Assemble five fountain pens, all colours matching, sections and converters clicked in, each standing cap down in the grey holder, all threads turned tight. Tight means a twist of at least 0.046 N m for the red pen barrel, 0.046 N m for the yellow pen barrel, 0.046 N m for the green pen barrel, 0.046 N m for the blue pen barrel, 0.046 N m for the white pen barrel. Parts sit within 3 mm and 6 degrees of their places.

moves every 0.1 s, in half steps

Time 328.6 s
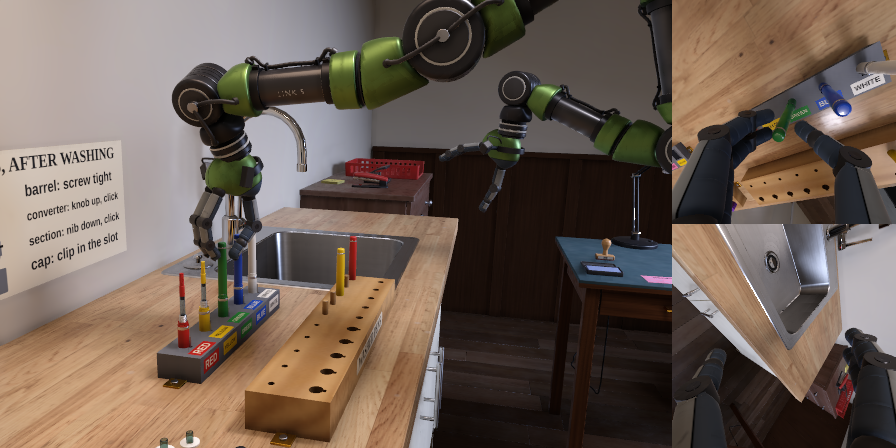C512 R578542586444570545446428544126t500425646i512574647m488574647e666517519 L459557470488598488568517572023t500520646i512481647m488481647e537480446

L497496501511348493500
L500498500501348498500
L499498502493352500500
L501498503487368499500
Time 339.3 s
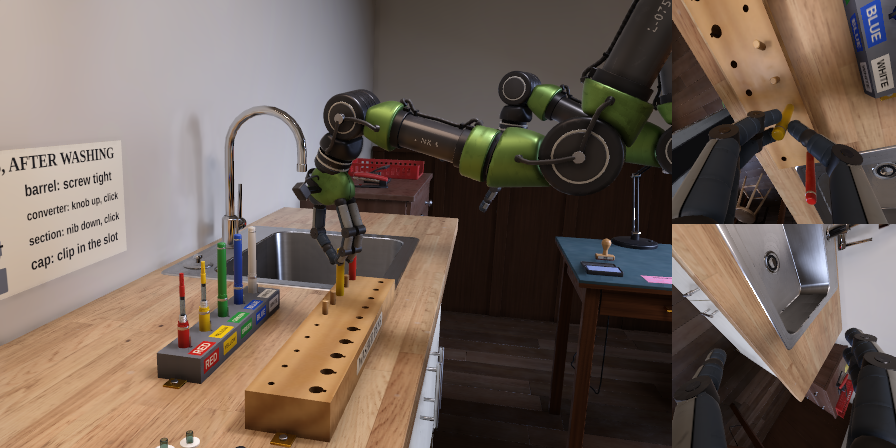C512 R578542586444570545446428544126t500425646i512574647m488574647e666517519 L504563489515598486430520568006t500512646i512490647m488488647e584515444

L501482498t500499500i500502500m500501500
L503470499t500496498i500503498m500503499
L499458497t500493496i500505497m500505497
L491450492499498502500
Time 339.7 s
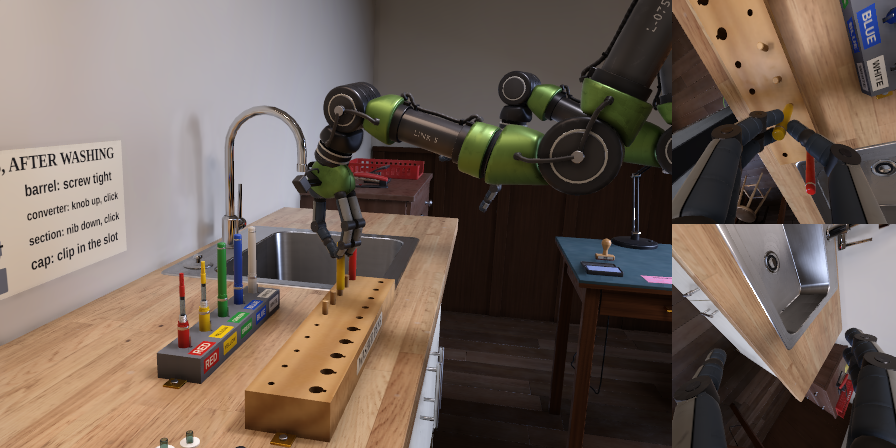C512 R578542586444570545446428544126t500425646i512574647m488574647e666517519 L504559489514598486430520568004t500511645i512491647m488489647e584515445

L477448484499496502500t500493497i500506498m500506498
L455448470501490503500
L433446456502484501500
L414448444503478502500m500505498
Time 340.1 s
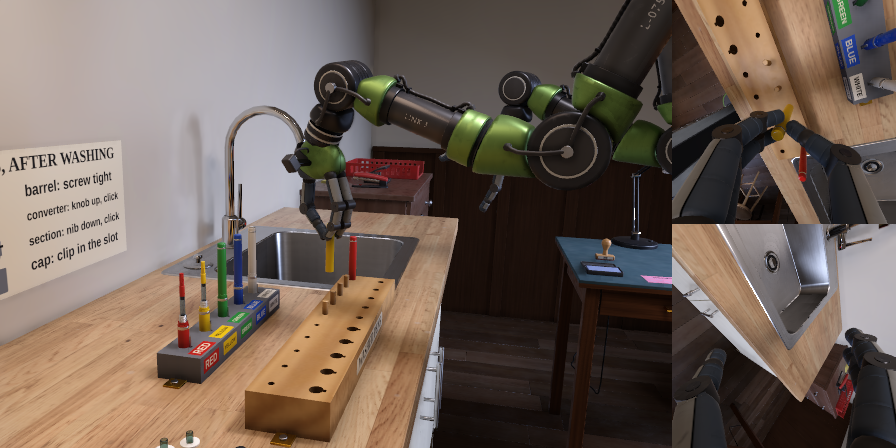C512 R578542586444570545446428544126t500425646i512574647m488574647e666517519 L498551485514598487427519565002t500510645i512492647m488490647e579513445

L403448437502474504500
L397450434502472504500
L397452431501470506500
L395456430503470507500
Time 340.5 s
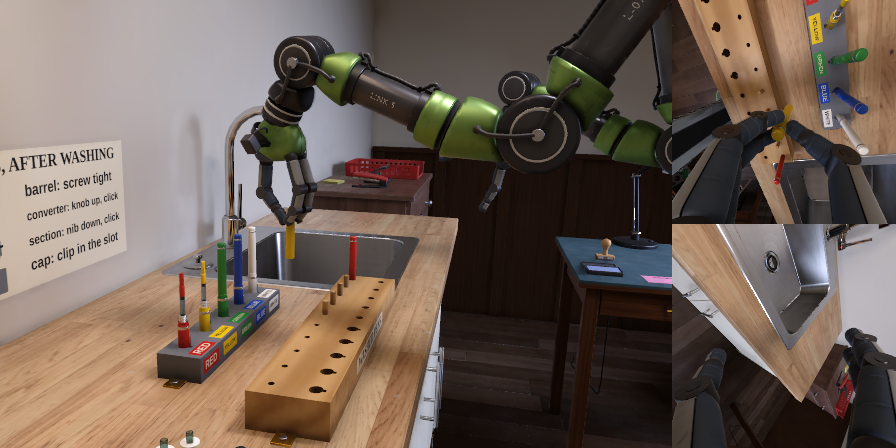C512 R578542586444570545446428544126t500425646i512574647m488574647e666517519 L481543475514599491417517554002t500510645i512492647m488490646e567508444

L395460430503472507500
L398464432502474504500
L403470437502478504500
L418478447502482504500
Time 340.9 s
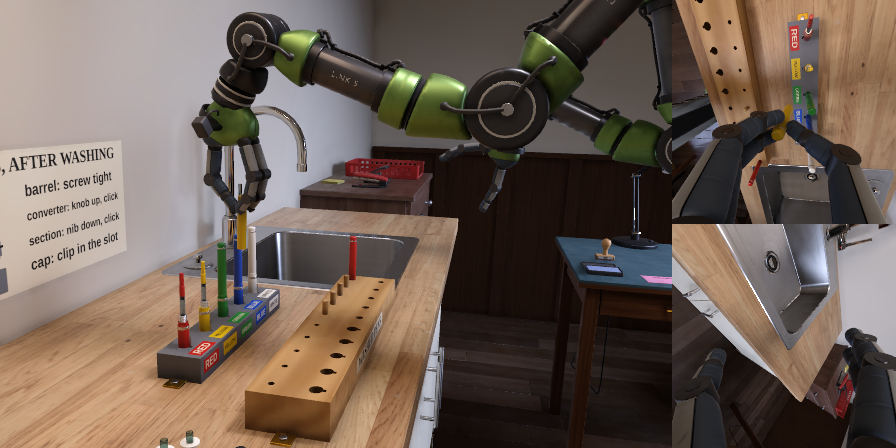C512 R578542586444570545446428544126t500425646i512574647m488574647e666517519 L464537464513599494410515541002t500510645i512492647m488490646e555500442

L435486457501488503500
L458494469501492503500
L474498481
L487500490
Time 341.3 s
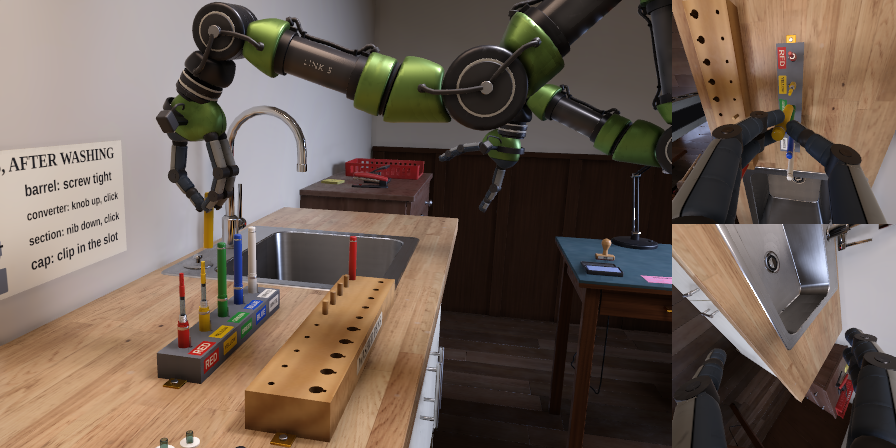C512 R578542585444570545446428544126t500425646i512574647m488574647e666517519 L455536458513599496407513535002t500510645i512492647m488490646e548495440

hold
hold
hold
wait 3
L501498494498500499500
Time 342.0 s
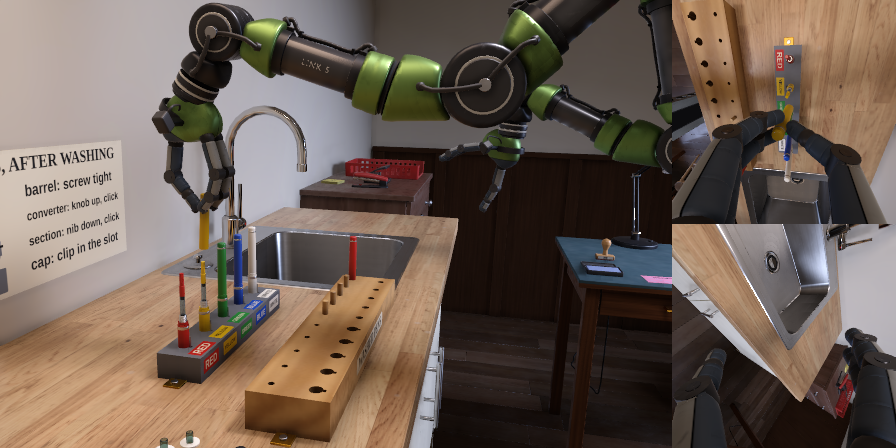C512 R578542585444570545446428544126t500425646i512574647m488574647e666517519 L454536457512599496407513535002t500510645i512492647m488490646e548494440

L500500488495500497500
L499504483493498493500
L499510483491498492500
L498514487
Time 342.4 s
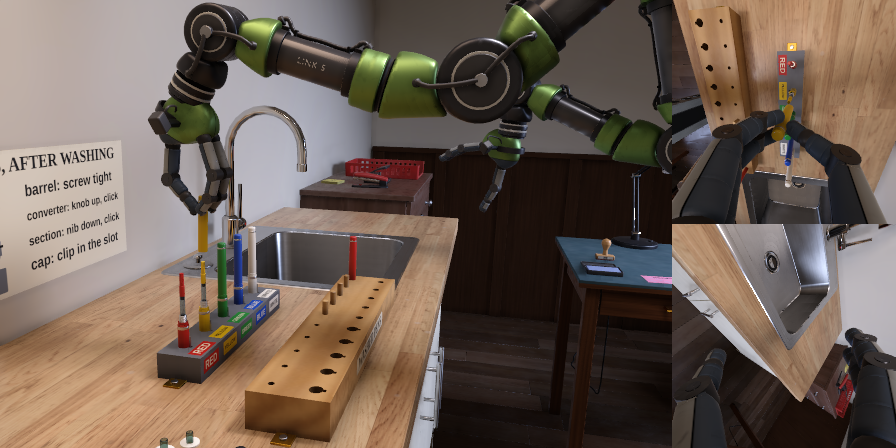C512 R578542585444570545446428544126t500425646i512574647m488574647e666517519 L454537455515599493407517534002t500510645i512492647m488490646e546492440

L501516491
L500518496498500499500
L504522498
L503530499
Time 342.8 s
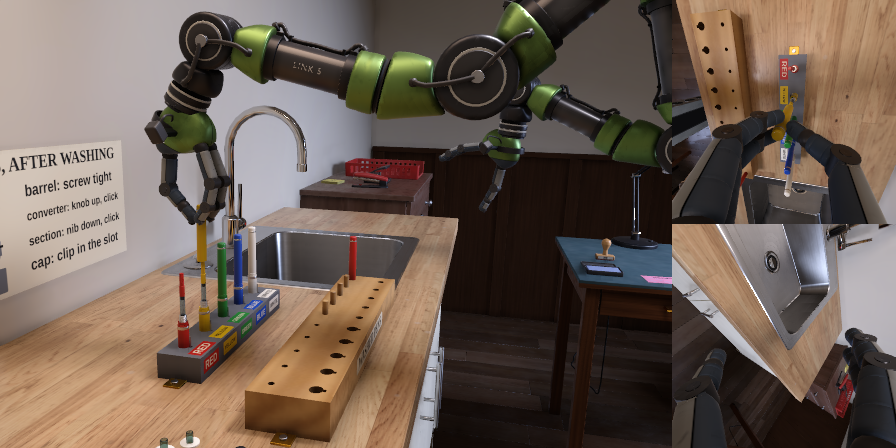C512 R578542585444570545446428544126t500425646i512574647m488574647e666517519 L453540454517598491408519533002t500510645i512492647m488490646e545492440

L503536499
L502544501
L503546499
L503548499
